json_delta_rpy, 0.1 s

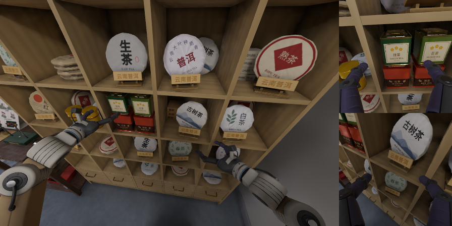R 416 -179 1185, 84 41 -35, 43 -90 0, 97, tips 0 -57 146, 0 56 147. L 514 306 1311, 98 -12 -18, -12 -99 -1, 115, tips 0 66 146, 0 -65 147. Base. Head 0 38. Camera 99 0 1636, 79 0 -62, 0 -100 0

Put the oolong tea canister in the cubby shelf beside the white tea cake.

{"left": {"position": {"x": -10.2, "y": 1.4, "z": 0.0}}}
